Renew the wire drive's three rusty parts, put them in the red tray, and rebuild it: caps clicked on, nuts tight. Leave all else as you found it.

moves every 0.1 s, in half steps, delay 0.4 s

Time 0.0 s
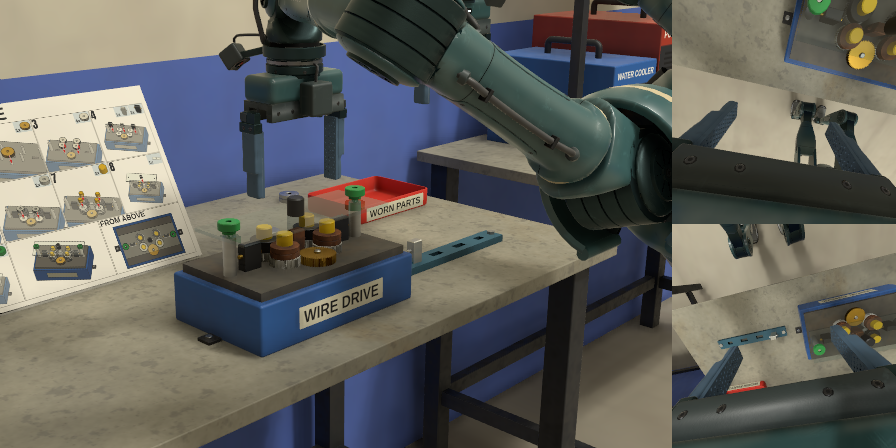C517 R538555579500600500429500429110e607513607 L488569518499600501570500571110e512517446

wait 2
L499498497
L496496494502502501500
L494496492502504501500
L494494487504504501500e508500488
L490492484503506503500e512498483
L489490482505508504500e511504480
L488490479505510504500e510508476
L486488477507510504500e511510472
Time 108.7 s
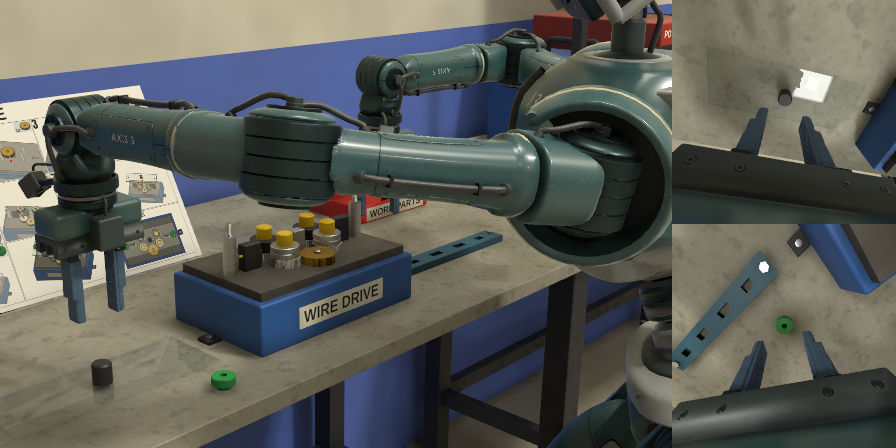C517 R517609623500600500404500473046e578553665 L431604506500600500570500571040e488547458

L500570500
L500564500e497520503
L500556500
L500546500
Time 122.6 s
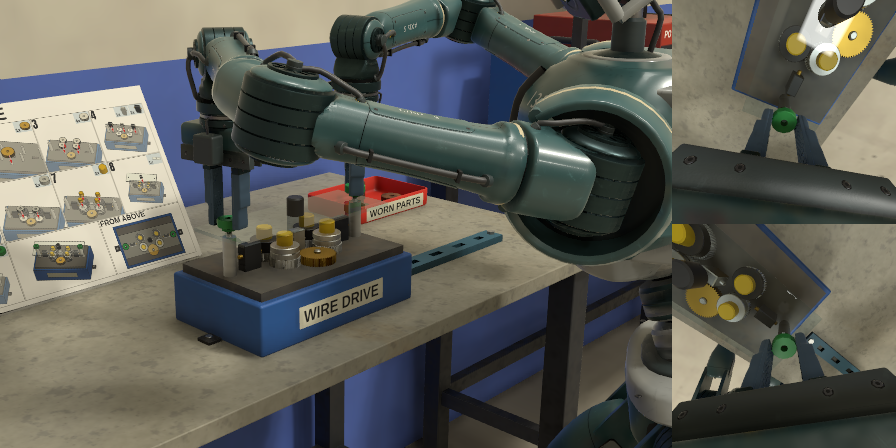C517 R505591588499600500509500600029e552530646 L465589545499600500569501428028e486542473

R504504499498620499500 L503506503499620497500
R504504499498612499500e507474490 L503506503499614497500
R504504499498570499500 L504506501499572497500
R503504499498526499500 L504506501501528498500
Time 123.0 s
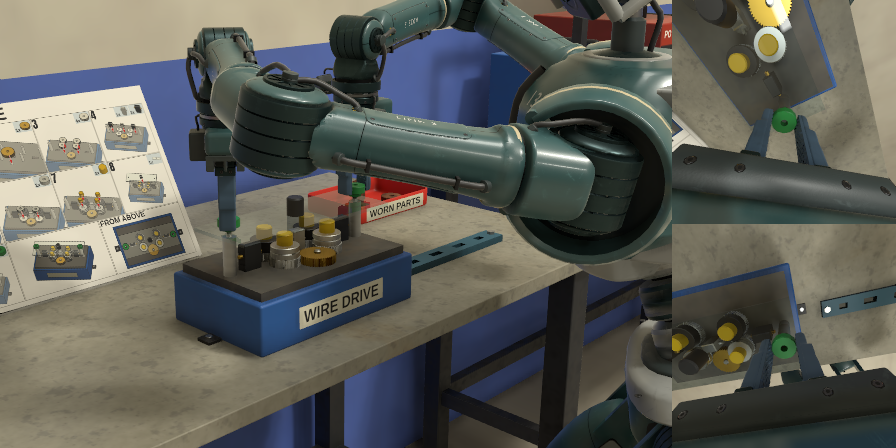C517 R506591588499600501584500555029e553525644 L464589545499600500487500401028e486544473

hold
hold
R500500500500500500500 L500500500500500500500
hold
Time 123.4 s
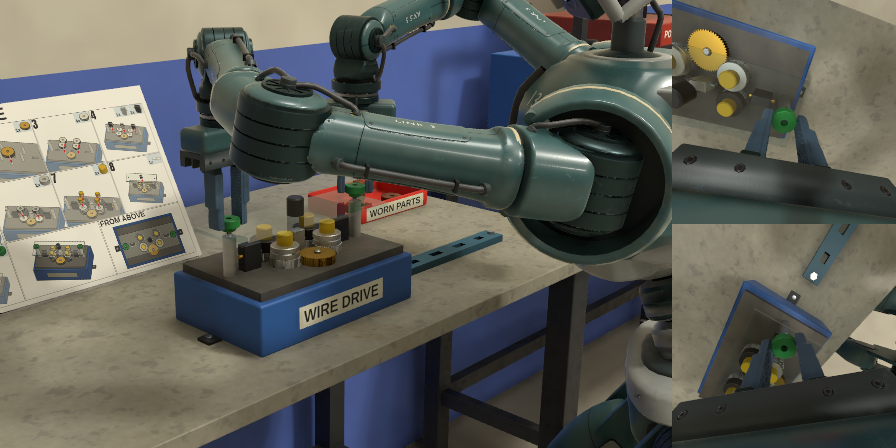C517 R506591588500600501600500494029e554521643 L465589545499600500430500428028e485545474

hold
hold
R500500500500500500510 L500500500500500500510
R500500500500500500509 L500500500500500500509
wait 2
R500500500500498500500 L500500500500498500500
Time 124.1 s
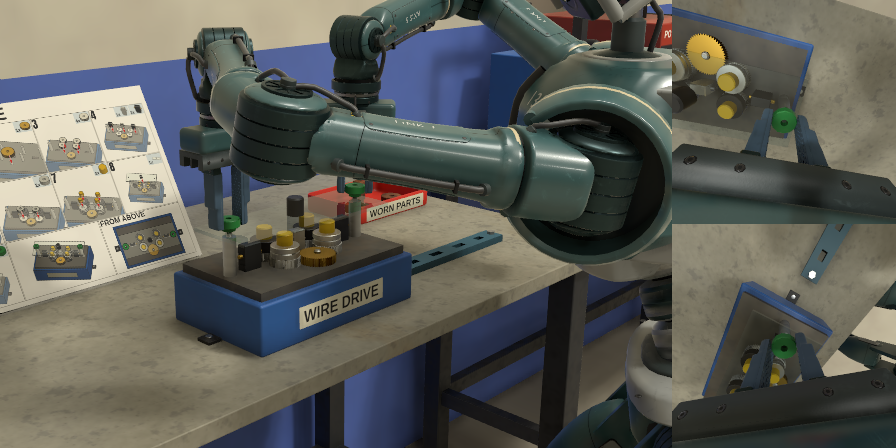C517 R506591588500600501600500494029e554521643 L464589545499600500430500429029e485545474

R500502500498462499500 L502502501500462500500
R503504499498416499500 L502506501500416500500
R503504499500392500500 L502506501500392500500e501490503
R500502500502386501500 L500502500500386500500
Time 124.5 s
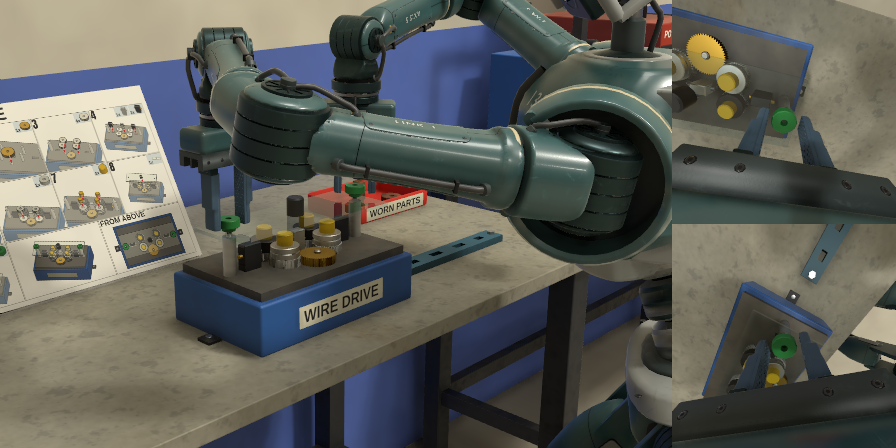C517 R506591588500600501600500495038e554521643 L464589545499600500430500428037e485545474

R500500500500386500500e496518507 L500498500500384500500
R500498500500386500500 L500498500500384500500
R500498500500384500500 L500500500499384502500e502488501
R500500500500384500500 L500502500499384502500
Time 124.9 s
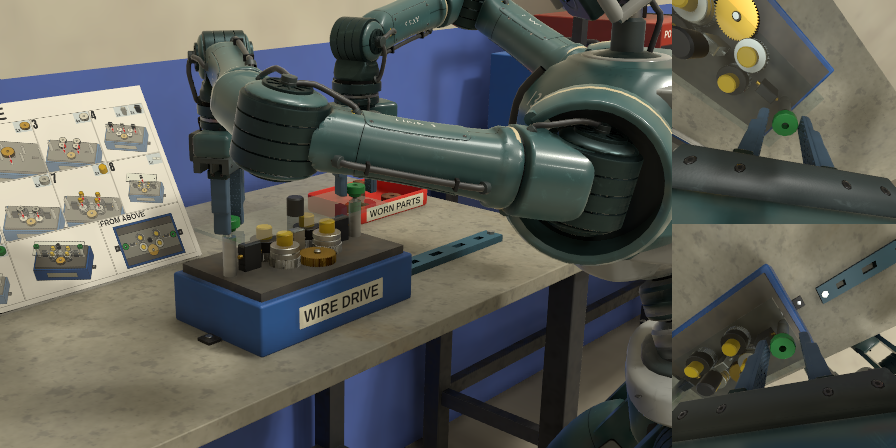C517 R506591588500600500577500563038e553527645 L465590545500600500497500400037e486544473

R500500500500384500500 L500500500500384500500
R500500500499384502500e496518505 L500500500500384500500e504486501
R500500500500386500500 L498500499500384500500
R500500500500386500500 L500498500500384500500
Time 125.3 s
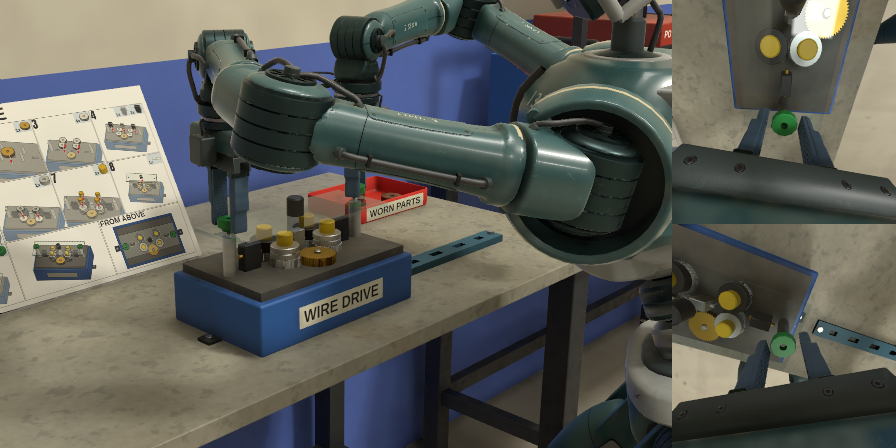C517 R506591588500600500501500600038e552531647 L465590545499600500575501434037e486542473

R501500498500384500500e495516503 L501500498500386500500e504486501
R500500500500384500500 L500500500499384502500
R500500500500384500500 L500498500499384502500
R500500500500384500500e497514503 L500500500500384500500e504486501
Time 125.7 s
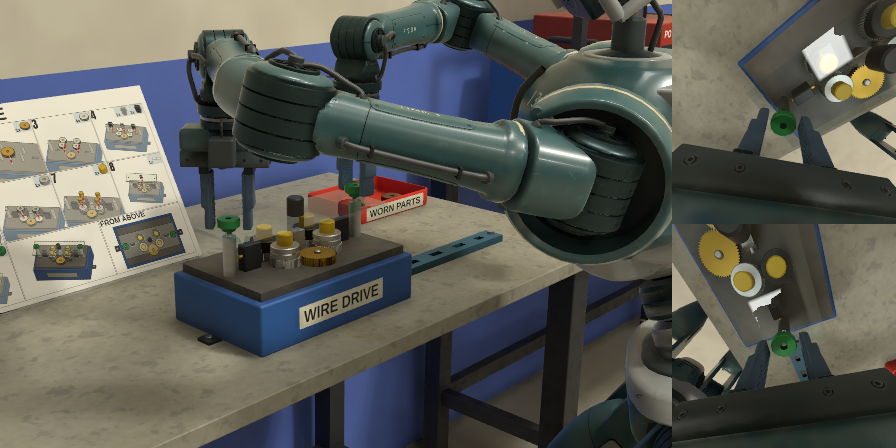C517 R506591588500600500424500565038e551536648 L465590545500600500599500517037e487540473

R500500500500386500500 L500500500500384500500
R500500500500386500500 L500500500500384500500
R500500500500384500500e496514501 L500500500500386500500e506484502
R500500500500384500500 L500500500500386500500
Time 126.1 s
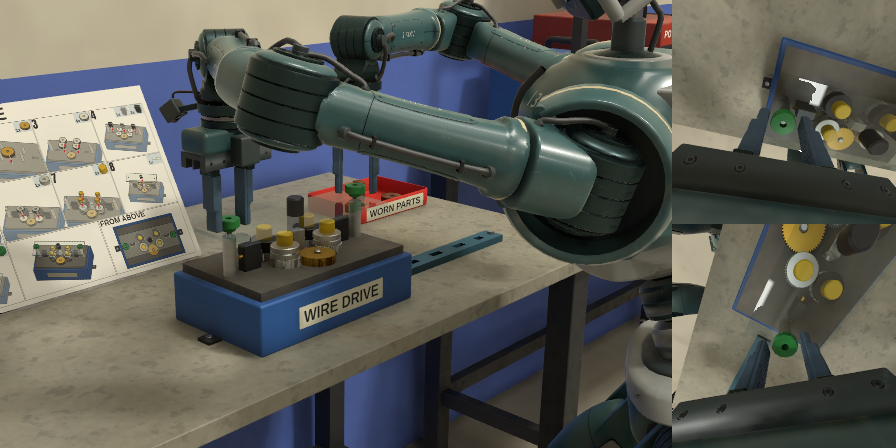C517 R506591588500600500402500482038e550539648 L465590545500600500550500587037e488537474

R500498500500384500500 L500498500499384502500
R498500499500386500500e496510501 L500500500499384502500e508480502
R500500500502386501500 L500500500499384502500
R500500500501388503479 L500498500500388500480
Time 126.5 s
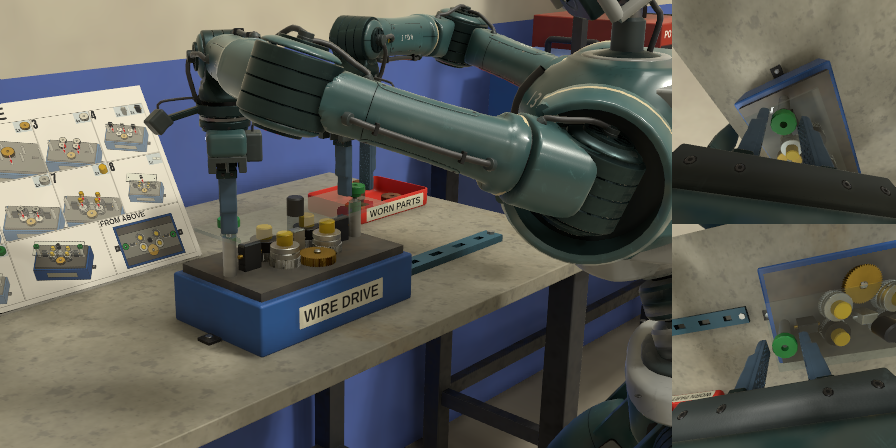C517 R506591588500600500451500413038e549542649 L465590545500600500466500594037e489533474

R500500500500424500500 L500500500500424500500
R500500500500470500500 L500500500500470500500
hold
R501500498500504500500 L500500500500504500500
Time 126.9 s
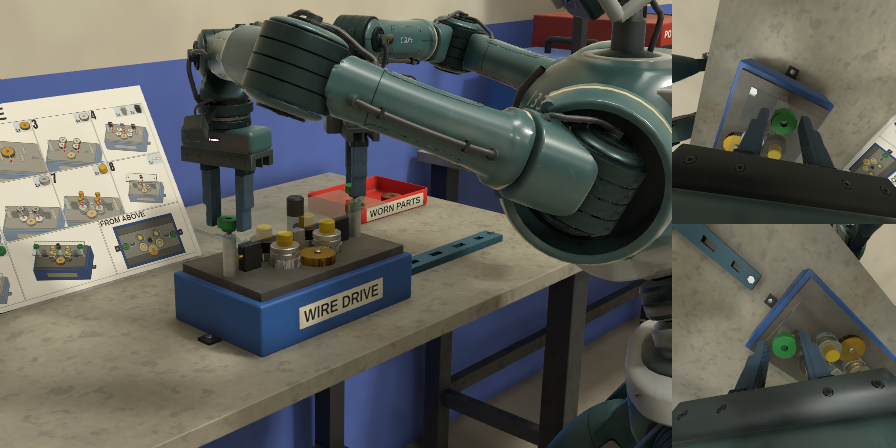C517 R506591588500600500535500406033e548545649 L465590545500600500406500534036e490530475

R501500498500540500500 L500500500500540500500e501500498
R501500498500588500500 L500502500502588501500
R500500500498612499500e504484499 L500502500502612501500
R500500500498616499500 L500502500501618498500
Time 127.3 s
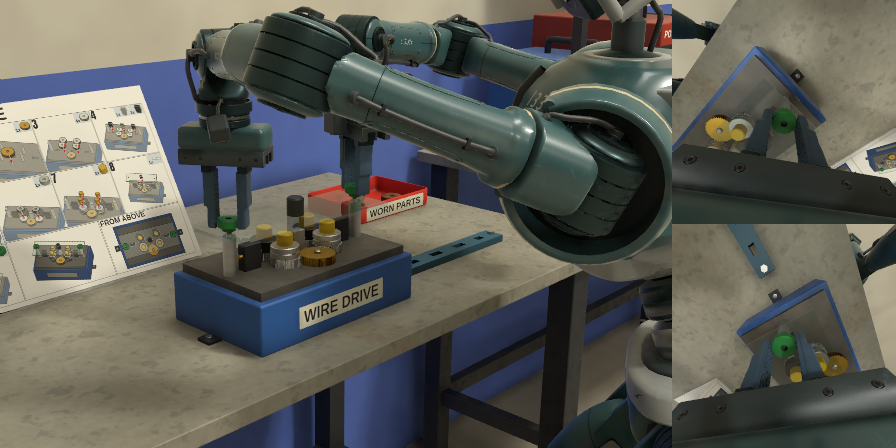C517 R506591588500600500546500411029e548546649 L465590545500600500402501522028e490530475

R500500500498618499500 L500502500501618498500e494514498
R500502500498618499500 L500502500501616498500
R502502501498618499500 L500502500501618498500
R502502501498618499500e506482500 L500502500501618498500e496514499
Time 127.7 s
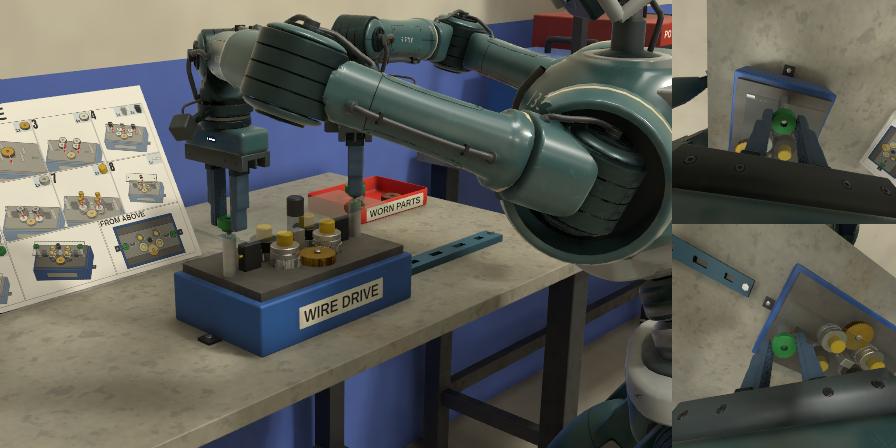C517 R506591588500600500472500404029e549543648 L465590545500600500445500583028e489533474

R502502501498618499500 L499502502500618500500
R502502501500618500500 L499502502500618500500
R502502501500618500500 L499502502501618498500e496516501
R502502501500618500500 L499502502501618498500
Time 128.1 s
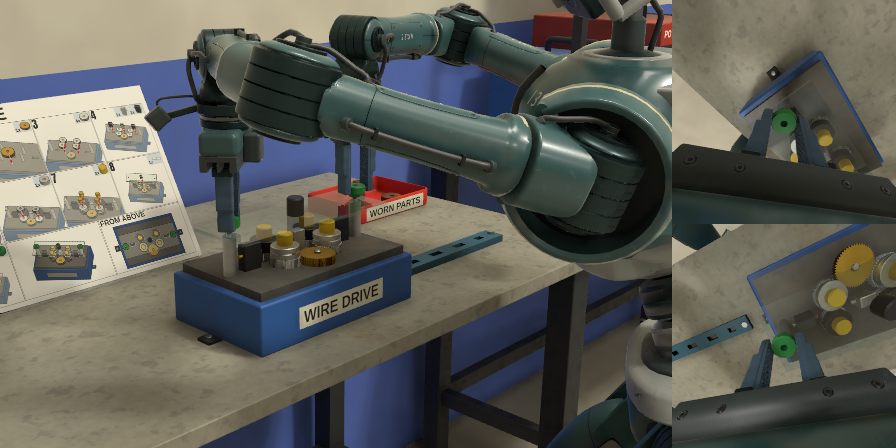C517 R506591587500600500408500462029e549540648 L465590545500600500530500595028e488536474

R504502501500618500500e509478499 L501502503501618498500e498510499
R504502501500618500500 L501502503501618498500
R504502501500618500500 L501502503501618498500
R504502501500618500500 L501502503501618498500e497510501
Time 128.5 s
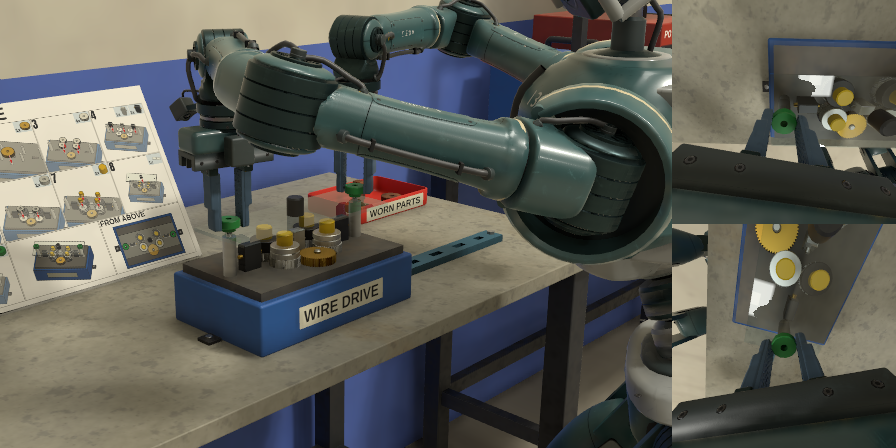C517 R506591587500600500412500548029e550537648 L465590545500600500593500536028e487539473

R504502501498616499500 L501502503501616498500
R504502501499618497500e508476494 L501502503501618498500
R504502501499618497500 L501502503501618496500
R504502499498618499500 L501502503499618496500e498510499
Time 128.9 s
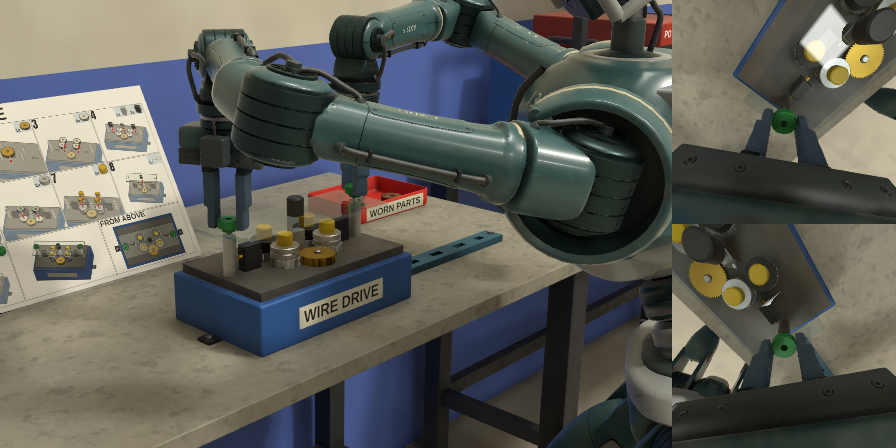C517 R506591587499600500483500599029e552532647 L465590545499600500586501449028e486541473

R504502499498616499500 L501502503499618497500
R504502499498618499500 L501502503500618500500
R504502499498618499500 L501502503500618500500e499506502
R504502499498614499500 L501502503501614498500
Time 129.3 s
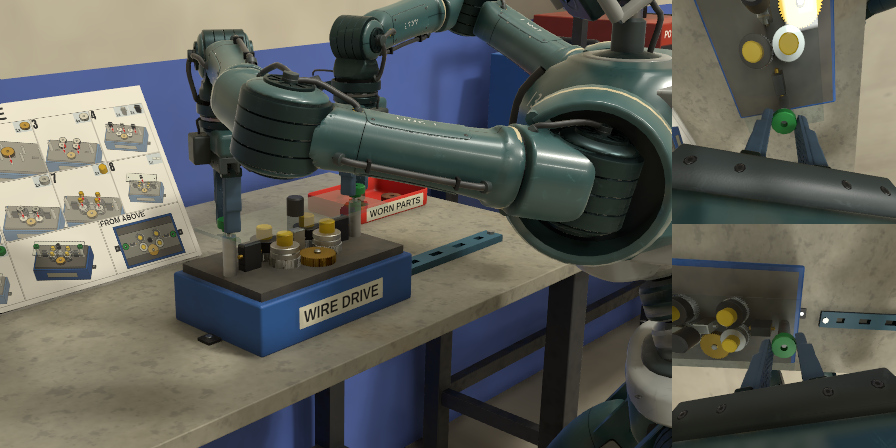C517 R506591588499600501567500575029e553527645 L465590545500600500515500401028e486544473

R503502499498578499500 L501502503501578498500
R502502501498530499500 L501502503500530500500
L501502503500506500500
hold
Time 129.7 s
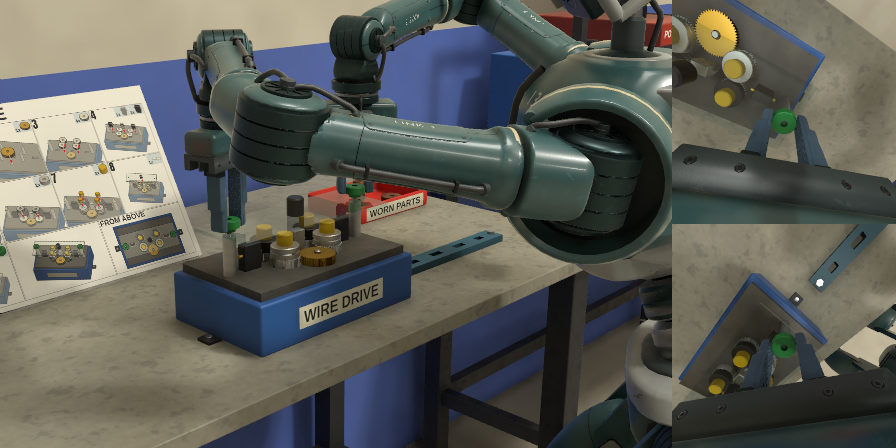C517 R506591588500600501600500495029e554522643 L465590545500600500433500426028e485546474

R502502501500500500510 L502502501500500500510
R503502499500500500509 L502502501500500500509
hold
R500500500
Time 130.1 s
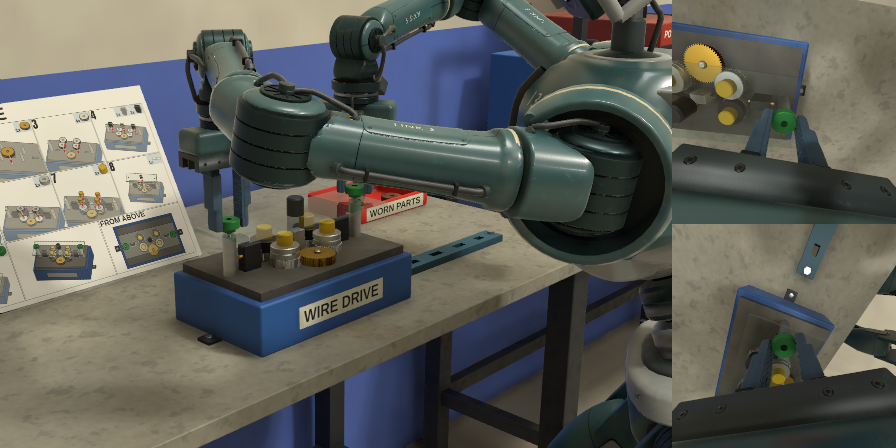C517 R506591588500600500598500482029e554522643 L465590545500600500423500436028e485546474

R500500500500496500500 L500498500500496500500
R500500500500458500500e499504502 L499498502500460500500
R500500500500412500500 L500500500500412500500e501488503
R500500500500388500500 L500500500500388500500
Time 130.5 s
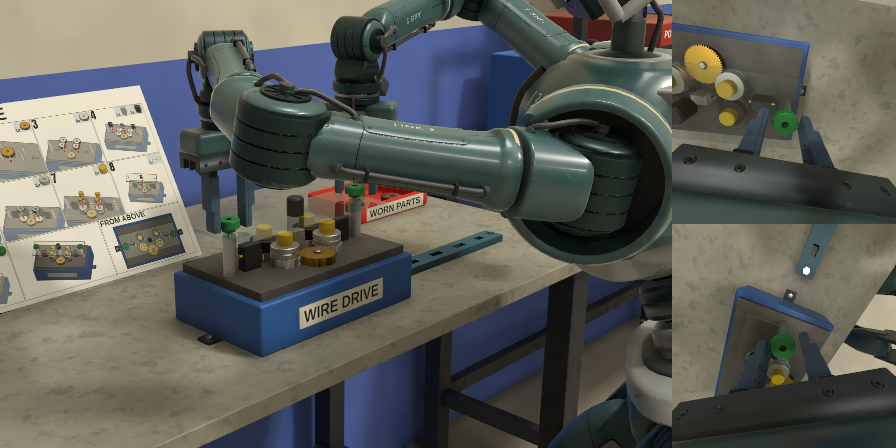C517 R506591588500600500598500482038e554522643 L465590545500600500423500436037e485546474

R500500500500384500500 L500500500499384502500
R498500499500382500500 L500502500499382502500e503488499
R500500500500382500500 L500500500499382502500
R500500500500382500500e498516508 L500498500500382500500
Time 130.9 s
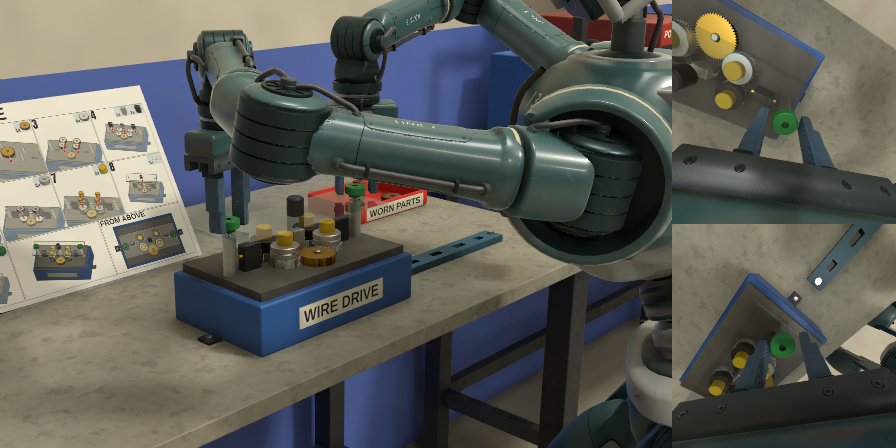C517 R506591588500600500593500536038e554525644 L465590545500600500468500405037e486545474

R500500500500382500500 L500500500500382500500
R500500500500382500500 L500500500499382502500
R500500500500382500500 L500500500499384502500e503488497
R500500500499384502500 L500500500500384500500
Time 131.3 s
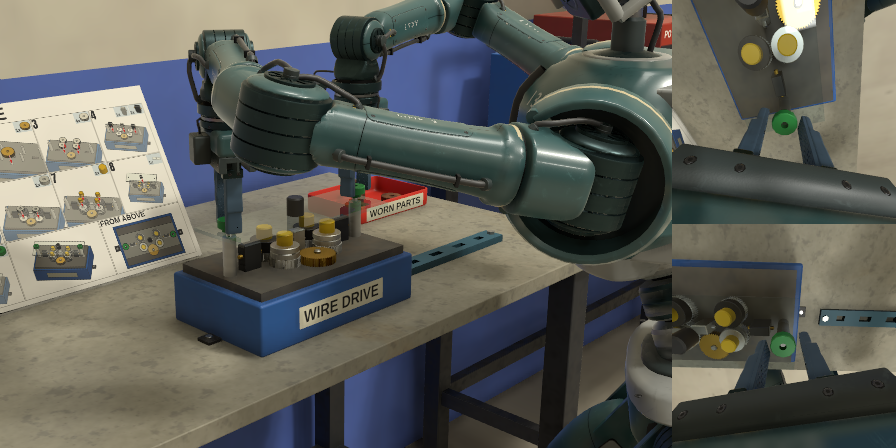C517 R506591588500600500530500595038e552530646 L465590545500600500554500416037e486543473

R500500500499382502500e497516503 L500500500500382500500e504486501
R500500500500382500500 L500502500500382500500
R500500500500382500500 L500500500499382502500e504486499
R500500500500382500500 L500500500500382500500
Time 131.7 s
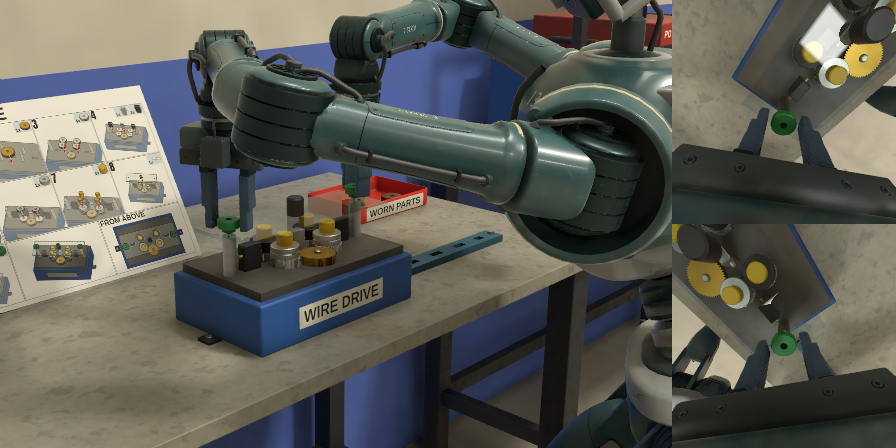C517 R506591588500600500444500583038e551535648 L465590545500600500599500489037e486541473

R500500500502384501500e496512501 L500498500500382500500e504486501
R498500499500384500500 L498500499499382502500
R501500498500382500500 L500500500499382502500e504486501
R500502500500382500500 L500500500500384500500
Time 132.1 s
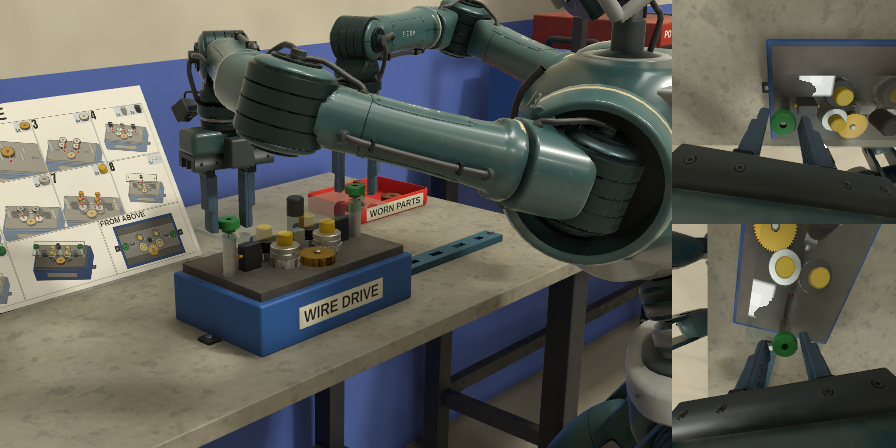C517 R506591588500600500400500508038e550539648 L465590545500600500570500571037e487538474

R500500500502382501500e497512501 L500498500500384500500e506482500
R500500500500382500500 L500500500500382500500
R500500500500382500500 L500500500499382502500
R500500500500382500500e497510501 L500500500499382502500e508480502
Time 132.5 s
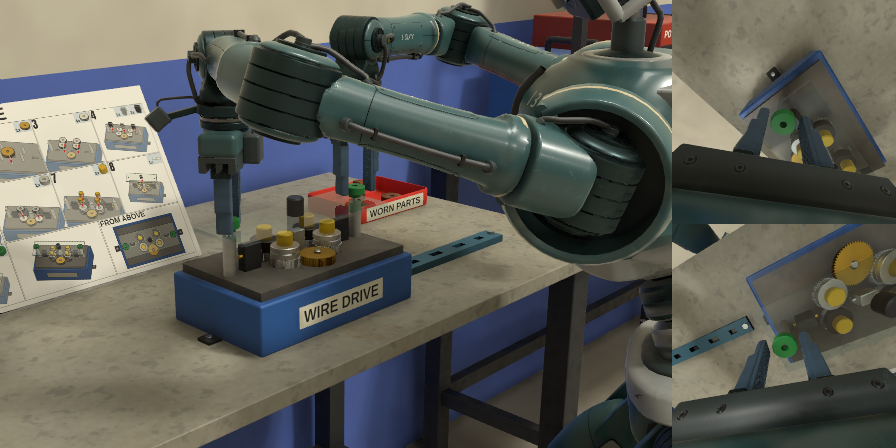C517 R506591588500600500431500427038e549542649 L465590545500600500489500599037e488535474

R500500500500386500479 L500500500499386502480
R500500500500422500500 L501500498500422500500
R500500500502470501500 L500500500500470500500
hold
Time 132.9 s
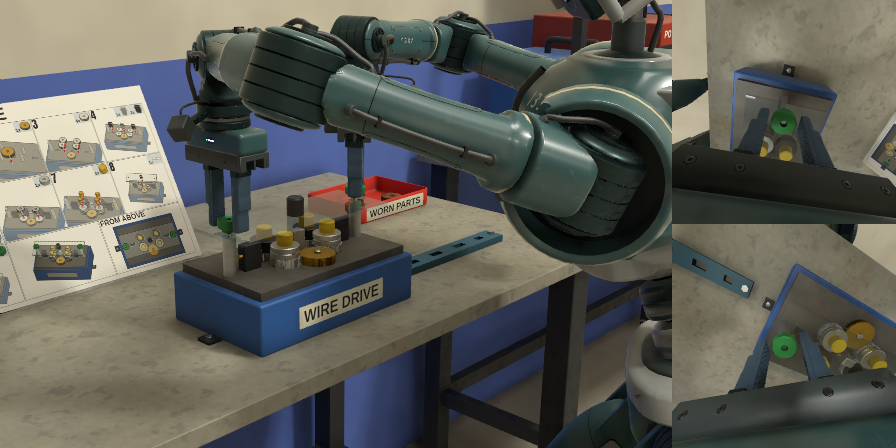C517 R506591588500600500514500401038e548545649 L465590545500600500415500553037e489531475

R501502498500504500500 L500500500500504500500
R501502498500540500500 L500500500500540500500
R501502498500588500500 L500500500500588500500e497510497
R500502500500612500500 L500500500501612498500
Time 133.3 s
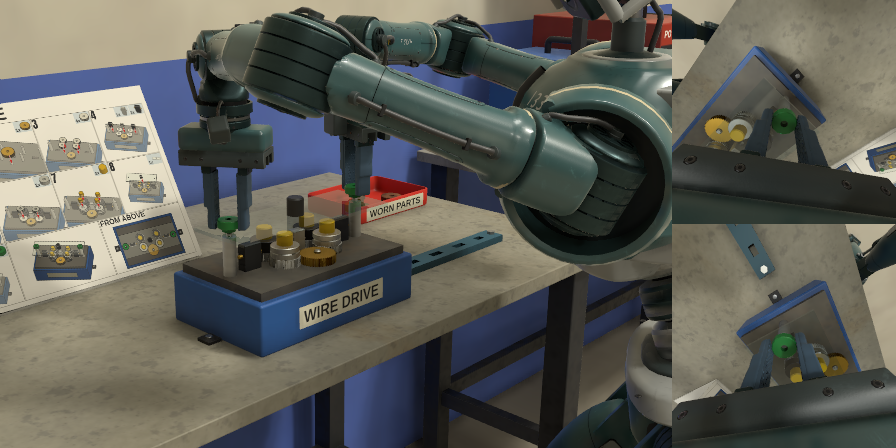C517 R506591588500600500547500412029e548546649 L465590545500600500402500521029e490530475

R500502500500618500500e504482499 L500500500501616498500e495516496
R500502500500618500500 L500500500501618498500
R500502500500618500500 L500500500501618498500
R499502502498618499500 L500500500501618498500e494516498
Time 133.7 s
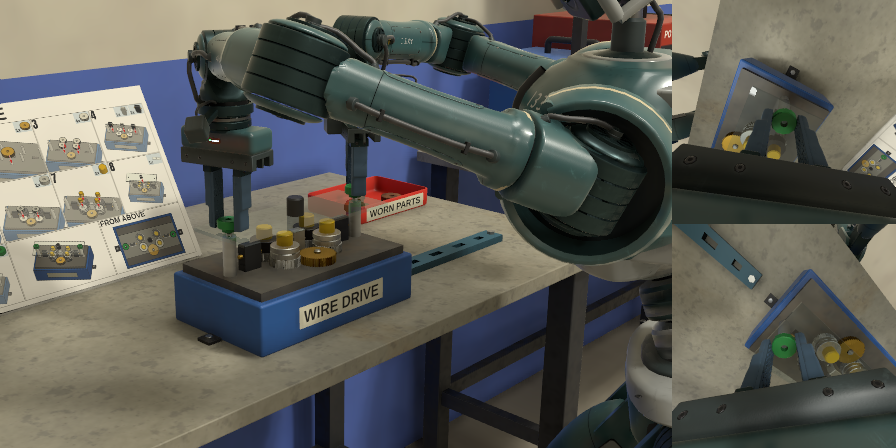C517 R506591588500600500494500400029e548545649 L465590545500600500428500569029e489532475

R499502502498618499500 L500500500501618498500
R501502503500618500500e506482500 L499500502501618498500e496510501
R501502503500618500500 L499500502499618497500
R501502503500618500500 L499500502500618500500
